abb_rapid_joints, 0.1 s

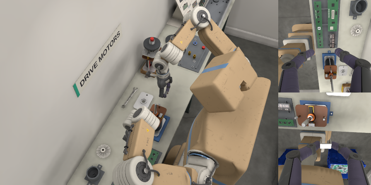R joints 130 10 -104 107 -71 42 -83, 301 -107 291, -14 -1 -99, 2 -100 1, 19, tips 0 -16 145, 0 20 146. L joints 144 32 -112 127 -69 40 5, 296 219 316, 0 0 -100, 100 1 0, 46, tips 0 31 146, 0 -31 146. Torso joints 488. Base. Camera 59 588 1388, 28 -49 -83, -89 -45 -4
T_ROB_R: MoveAbsJ [130.4,10.5,-104.3,107.1,-70.8,42.3,-83.2], vmax, fine, tool0;
T_ROB_R: g_MoveTo 18.6;
T_ROB_R: Set_thumb [0.0,-15.7,144.7];
T_ROB_R: Set_index [0.0,19.5,146.1];
T_ROB_L: MoveAbsJ [144.1,31.5,-111.6,126.6,-69.1,39.8,4.6], vmax, fine, tool0;
T_ROB_L: g_MoveTo 46.0;
T_ROB_L: Set_thumb [0.0,31.5,145.7];
T_ROB_L: Set_index [0.0,-31.1,146.4];
Set_torso [487.9];
Set_base [0.0,0.0,0.0];

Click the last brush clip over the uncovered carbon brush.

T_ROB_R: MoveAbsJ [131.1,5.6,-103.2,101.7,-71.1,44.5,-83.0], vmax, fine, tool0;
T_ROB_R: g_MoveTo 3.8;
T_ROB_R: Set_thumb [0.0,16.2,125.1];
T_ROB_R: Set_index [0.0,-30.4,110.1];
T_ROB_L: MoveAbsJ [144.0,31.6,-111.6,126.6,-69.1,39.7,4.6], vmax, fine, tool0;
T_ROB_L: g_MoveTo 46.1;
T_ROB_L: Set_index [0.0,-31.2,146.3];
